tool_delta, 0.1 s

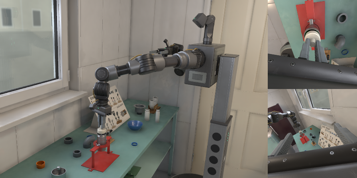R 188 219 2013, -77 7 -64, -63 9 77, 110. L -151 560 1308, 1 100 1, -74 0 68, 14. Camera 779, 1 25 97, 100 -5 0

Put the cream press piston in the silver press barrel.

R500499499500500500500 L500499510500500500486
